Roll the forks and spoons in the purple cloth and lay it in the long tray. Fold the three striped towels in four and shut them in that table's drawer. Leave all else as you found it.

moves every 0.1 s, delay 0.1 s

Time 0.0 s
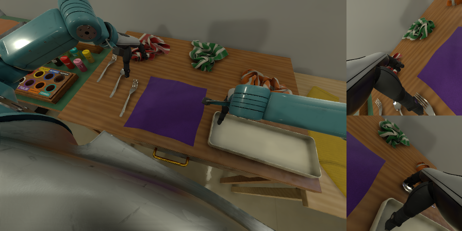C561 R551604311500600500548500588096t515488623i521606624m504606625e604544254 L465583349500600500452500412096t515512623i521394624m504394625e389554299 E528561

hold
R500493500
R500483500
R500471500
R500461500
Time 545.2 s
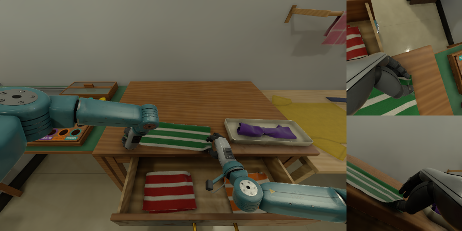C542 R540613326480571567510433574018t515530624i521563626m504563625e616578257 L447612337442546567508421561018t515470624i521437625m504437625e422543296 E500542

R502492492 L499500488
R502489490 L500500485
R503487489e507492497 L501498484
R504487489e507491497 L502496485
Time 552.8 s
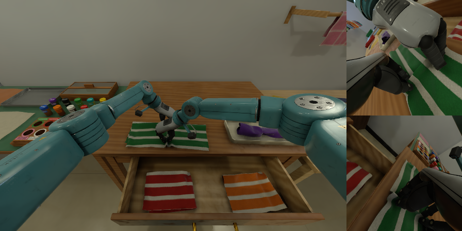C542 R493617335499600506401499512000t515534624i521549625m505550625e575548297 L496616357502600506401501512003t515465626i521448626m504448627e447557296 E500542

Lt502477492i499515494m500508495
Rt504532486i497480490 Lt503467486i498521490m501511494
Lt503465484i496522489m501511494
Lt503466484
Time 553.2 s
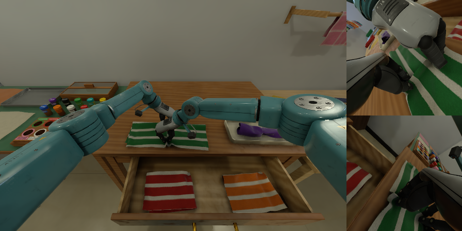C542 R492617335499600505401499512000t515535624i521548625m505550625e575548297 L496617358502600506401501512000t516464625i522449626m505449625e447557296 E500542

hold
hold
R501501500 L498502500
R501496499500500500500 L498498499
R500491499501500500500 L499491499500500500500
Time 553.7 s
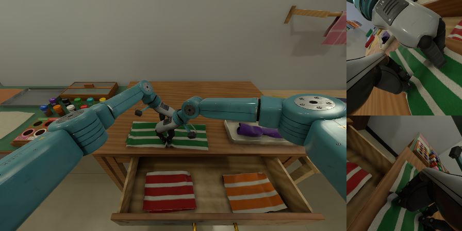C542 R493616335499600505401499511000t514535624i521549625m505550625e575548296 L495616357502600506401501512000t516463625i522449626m505450625e446557296 E500542

R500485498 L499485499501500500500
R500482498501500500500 L499482499e484491502
R500482498501500500500 L500482498501500500500e485490502
R500483499501500499500 L500483499501500500500
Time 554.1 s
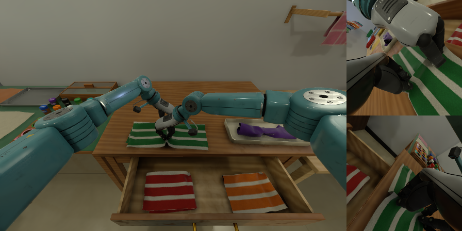C542 R493610334499600507401499511000t514535624i521549625m505550625e577544296 L495610357502600507401501511000t516463625i522449626m505450625e441555297 E500542

R500483499 L499483499
R500487498501500500500 L500487499501500500500
R500491499 L500491499
hold
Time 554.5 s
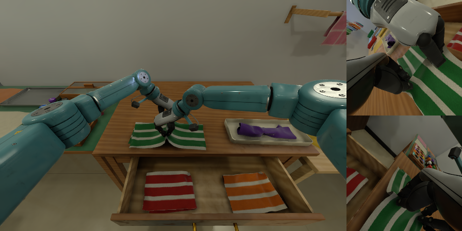C542 R493604333500600508401499511000t514535624i521549625m505550625e578540296 L495604356502600508401501511000t516463625i522449626m505450625e436552297 E500542

hold
hold
L500500500
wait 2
R500496500 L500496500
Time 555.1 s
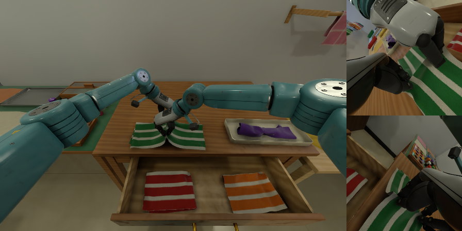C542 R493603334500600508401499511000t514535624i521549625m505550625e578539296 L495603356502600508401501511000t516463625i522450626m505450625e436552297 E500542

R500490500 L500491500
R501483499e502487499 L500483500
R501478498499499500500 L500478500499499500500
R502475499 L501475499
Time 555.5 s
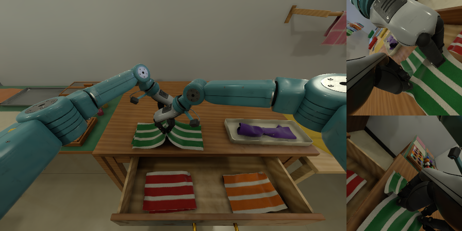C542 R493598333500600508401499511000t514535624i521549625m505550625e579537296 L495598356502600508401501511000t516463625i522449626m505450625e435550297 E500542

R502475499499499500500 L501475498
R502475498 L501475499500499500500
R502475497499499500500 L501475498
R503474497 L501475498499499500500
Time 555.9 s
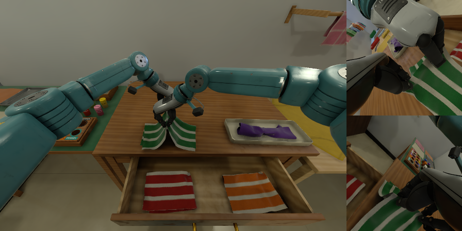C542 R494587333499600507400499510000t514535624i521549625m505550625e580532295 L496587355501600508400501510000t516463625i522449626m505450625e434545298 E500542

R503474497499498500500e503486497 L502474497499499500500e499484501
R504473496 L503473496499499500500e499483500
R504472496499499500500 L503472496499498500500e500484500
R505473494499499500500 L504473495e501486499
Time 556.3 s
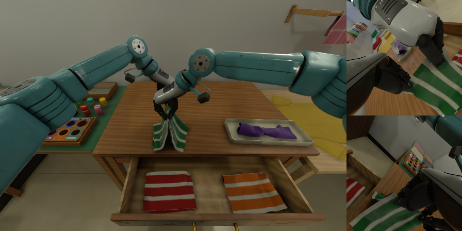C542 R495576331499600506400499508000t514535624i521549625m505550625e581526294 L497576354501600506400501508000t516463625i522449626m505450625e433539298 E500542

R507476494499498500500 L506475494499499500500e502487499
R508481492499498500500 L507481492499499500500
R508487491499498500500 L507488491499498500500
R510491488498499500500 L509492489498498500500
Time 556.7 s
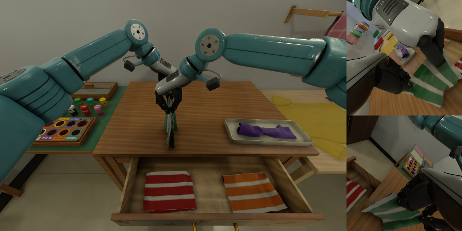C542 R498567328499600505400499505000t514535624i521549625m505550625e584522292 L499567351501600505400501505000t516463625i522450626m505450625e433534298 E500542

R512494484498499500500 L511493485
R516496481498499500500 L514495481498499500500
R517496479498499500500 L515496479498499500500
R518497478498499500500 L517497478498499500500
